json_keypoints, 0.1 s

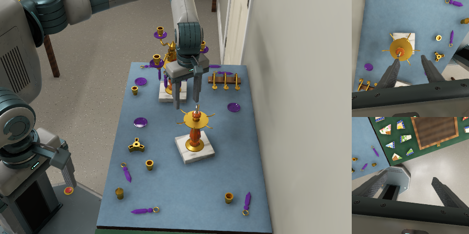R 478 -211 1179, 0 0 -100, 0 -100 0, 128. L 481 373 1003, -1 1 -100, -54 -84 0, 62. Base. Camera 893 -414 1821, -35 61 -71, 87 50 0
{"right": {"points": [478.4, -210.8, 1299.4, 478.2, -136.9, 1179.3, 478.0, -284.9, 1179.4]}, "left": {"points": [482.6, 371.7, 1122.8, 459.0, 338.9, 1002.7, 503.1, 407.7, 1003.0]}, "base": [0.0, 0.0, 0.000]}

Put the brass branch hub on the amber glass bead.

{"right": {"points": [478.2, -210.9, 1299.5, 477.9, -137.0, 1179.5, 477.8, -285.0, 1179.6]}, "left": {"points": [435.2, 343.3, 1081.7, 418.1, 305.4, 962.0, 437.1, 384.9, 962.0]}}
